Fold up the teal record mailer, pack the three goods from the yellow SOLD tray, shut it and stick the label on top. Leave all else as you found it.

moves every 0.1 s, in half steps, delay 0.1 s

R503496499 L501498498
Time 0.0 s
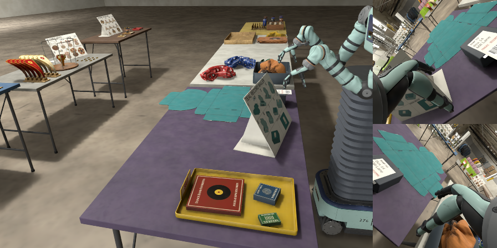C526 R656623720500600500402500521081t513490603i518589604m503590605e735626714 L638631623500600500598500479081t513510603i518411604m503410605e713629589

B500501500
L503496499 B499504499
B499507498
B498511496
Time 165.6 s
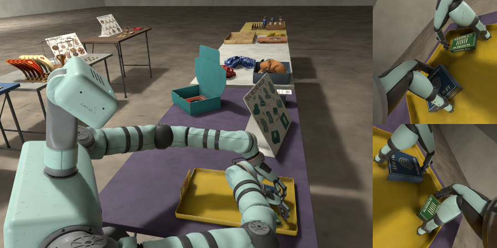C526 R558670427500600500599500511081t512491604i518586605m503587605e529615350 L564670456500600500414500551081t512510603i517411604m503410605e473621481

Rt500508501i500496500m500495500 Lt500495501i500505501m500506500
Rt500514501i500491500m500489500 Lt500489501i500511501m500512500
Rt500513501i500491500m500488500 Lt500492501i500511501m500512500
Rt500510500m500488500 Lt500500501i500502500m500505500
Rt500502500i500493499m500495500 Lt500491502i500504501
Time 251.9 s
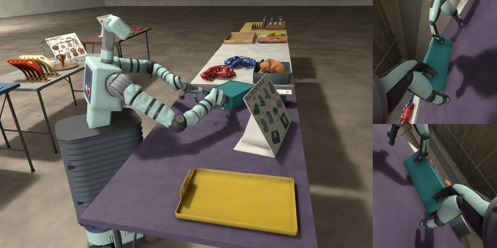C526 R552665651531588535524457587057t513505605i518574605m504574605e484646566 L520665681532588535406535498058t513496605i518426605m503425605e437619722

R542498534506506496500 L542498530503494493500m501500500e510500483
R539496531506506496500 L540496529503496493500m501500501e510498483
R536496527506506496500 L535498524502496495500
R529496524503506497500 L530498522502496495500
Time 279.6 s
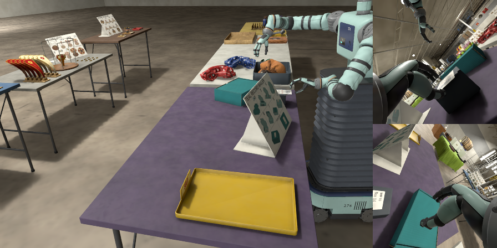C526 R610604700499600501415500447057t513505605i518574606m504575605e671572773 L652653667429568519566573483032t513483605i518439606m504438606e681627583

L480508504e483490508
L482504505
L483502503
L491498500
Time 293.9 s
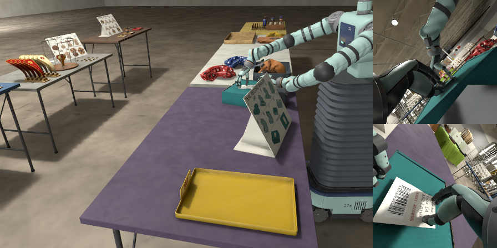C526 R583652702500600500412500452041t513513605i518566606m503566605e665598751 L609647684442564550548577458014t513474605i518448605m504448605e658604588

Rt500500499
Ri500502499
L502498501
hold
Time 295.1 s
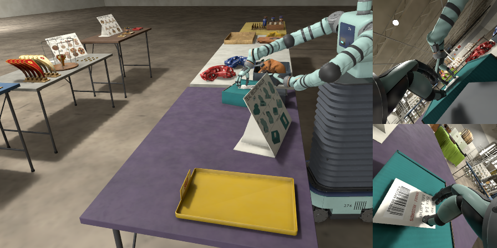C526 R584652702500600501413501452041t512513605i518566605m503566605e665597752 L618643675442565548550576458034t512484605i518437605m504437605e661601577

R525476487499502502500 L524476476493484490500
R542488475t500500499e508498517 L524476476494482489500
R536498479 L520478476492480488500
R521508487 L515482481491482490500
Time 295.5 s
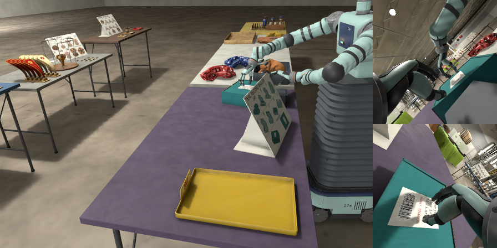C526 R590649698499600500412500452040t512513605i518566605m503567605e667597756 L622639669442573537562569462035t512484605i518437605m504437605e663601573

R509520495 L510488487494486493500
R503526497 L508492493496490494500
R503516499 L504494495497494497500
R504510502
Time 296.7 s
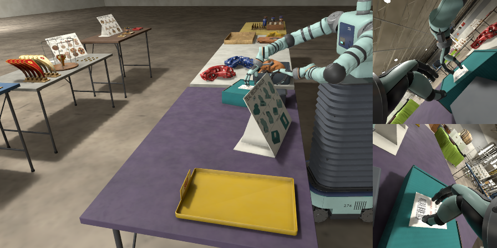C526 R596649694499600500412500452041t513513605i518566605m503567605e668598757 L624637667443576529568564465035t512484605i518437605m504437605e664602573

R510520493
R503524499
R502516501
L502498501
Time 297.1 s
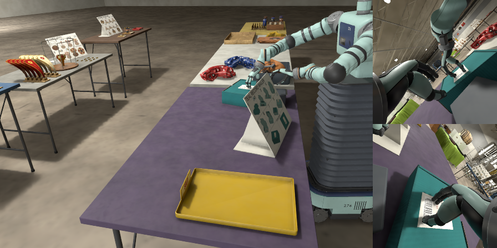C526 R598652692500600500412500452042t512512605i518566605m503567605e669600757 L624637666443576529568565465035t512484605i518437605m504437605e664601573

Rt501500500
hold
Ri500501500
hold
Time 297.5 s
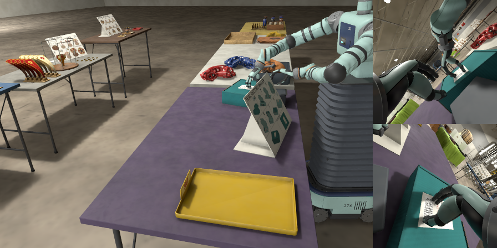C526 R598652692500600500412500452041t512512604i518565605m503567605e669600756 L624637667443576529568565465035t512484605i518437605m504437605e664602573

Rt502501500
hold
R501502503
R500480504m500499500
R503460508
R510448513499502502500
R525448527499506502500t499500500
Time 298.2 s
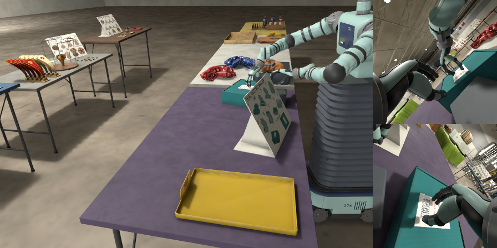C526 R598647694500600500412500453041t514513604i518566605m503566605e669597760 L624637667443577529568564465035t512484605i518437605m504437605e664602573

R542452549498512504500
R551458567498516504500
R557464578498518504500
R561468580498520504500
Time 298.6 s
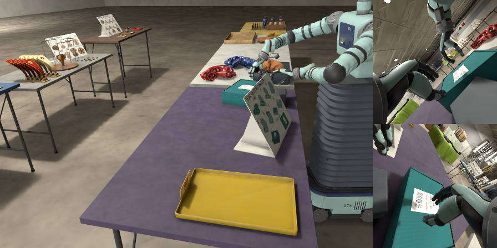C526 R607637705496600499408496461041t513513604i518566605m503566605e678593775 L624637667443576529568564465035t512484605i518437605m504437605e664602573

R561468580498520504500
R558470576498520504500
R554472570498518504500
R541480551499512502500
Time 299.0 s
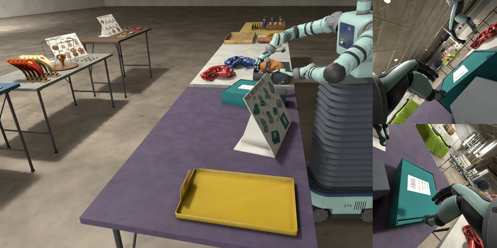C526 R618631720493600498404492474041t513513604i518566605m503566605e690588786 L624637667443576529568564465035t512484605i518437605m504437605e664602573

R520490524500506500500
hold
hold
hold
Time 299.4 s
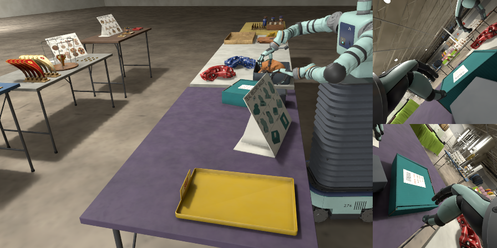C526 R623629727491600498402491480041t513513604i518566605m503566605e697584791 L624637667443576529568564465035t512484605i518437605m504437605e664602573

R503496499
hold
hold
hold
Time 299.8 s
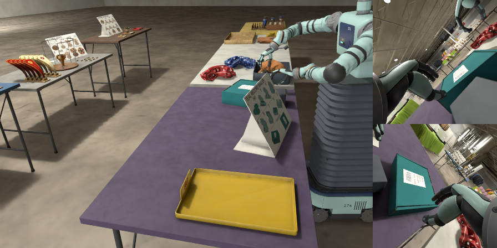C526 R623629727492600498402491480041t513513604i518566605m503566605e697584791 L624637667443576529568564465035t512484605i518437605m504437605e664602573

hold
hold
hold
hold
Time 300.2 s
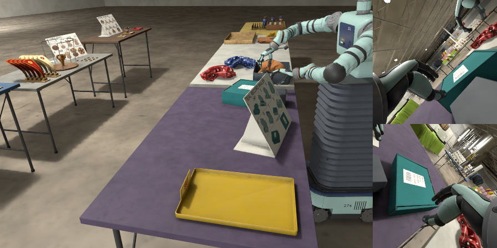C526 R623629727492600498402491480041t513513604i518566605m503566605e696584791 L624637667443577529568564465035t512484605i518437605m504437605e664602573

hold
hold
hold
hold
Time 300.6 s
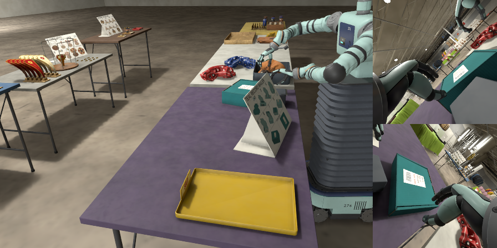C526 R623629727492600498402491480041t513513604i518566605m503566605e696584791 L624637667443576529568564465035t512484605i518437605m504437605e664602573

done
